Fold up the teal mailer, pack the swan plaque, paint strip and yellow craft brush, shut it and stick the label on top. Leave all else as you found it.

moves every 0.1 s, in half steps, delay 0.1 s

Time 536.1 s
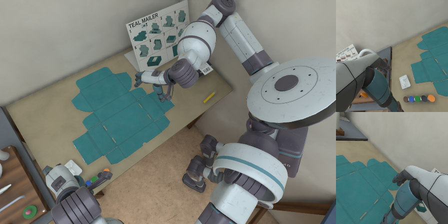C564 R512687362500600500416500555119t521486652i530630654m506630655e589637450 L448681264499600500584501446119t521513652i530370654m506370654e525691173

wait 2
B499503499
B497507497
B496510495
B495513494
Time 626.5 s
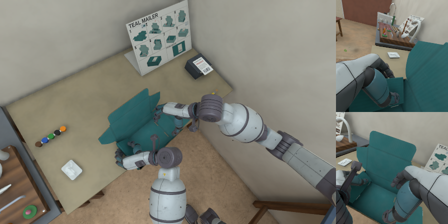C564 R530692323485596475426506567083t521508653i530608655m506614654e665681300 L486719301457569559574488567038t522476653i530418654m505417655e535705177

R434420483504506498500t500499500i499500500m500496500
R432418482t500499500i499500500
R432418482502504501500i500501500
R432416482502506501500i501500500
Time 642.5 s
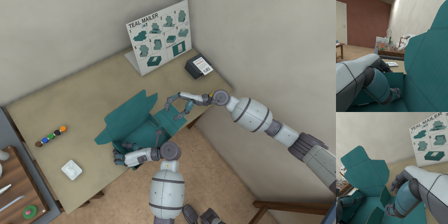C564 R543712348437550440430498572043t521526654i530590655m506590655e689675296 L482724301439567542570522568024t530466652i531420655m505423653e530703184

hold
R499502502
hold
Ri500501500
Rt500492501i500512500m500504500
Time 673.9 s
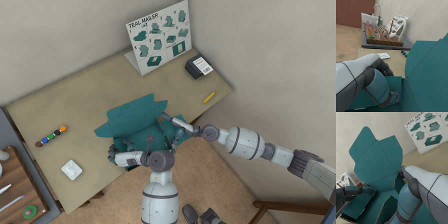C564 R529724320420538454448493585119t521456630i530658632m506659633e691686280 L480719305465569563585495552038t522473653i530416654m506414655e528704173

R495502491498506499500t501512511i500501499m500490509e495512481
R492498494498506499500t501511509m500489509e495514478
Rt502507505m500495504e494510485
Rt502501499i500499501m500499500
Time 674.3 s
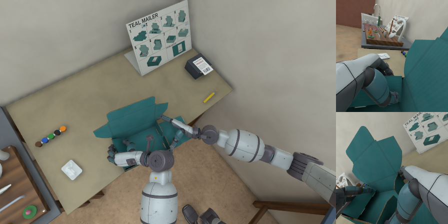C564 R528724319419538456451495587119t519462637i530658633m506647644e691687277 L480720305465569563585495552041t522473653i530413655m506411656e527703173

Rt503503501i500497503
R497504500t502506503i500496503m500499500
Rt502506503
Rt502505503
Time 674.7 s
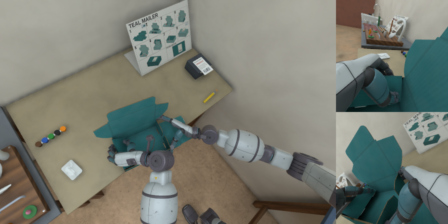C564 R528724319419538456451495587119t519462636i529655635m506647644e690687277 L480720305465569563585495552041t522473653i530413655m506411656e527703173

hold
Rm500499500
hold
hold
L503506500496502505500t500498500i499505499m500505498
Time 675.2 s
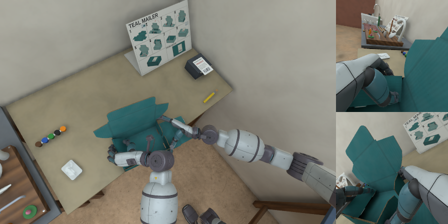C564 R528724319419538456451495587119t519463636i529655635m506646644e690687277 L480720305465569563585495552041t522473653i530413655m506411656e527703173

L500512500493504512500t500493499i499510498m500508497
L500516500492504517500t501486497i499515497m500510497
L502516501492504517500t501481496i500517496m500510497
L502518501492504514500t501486497
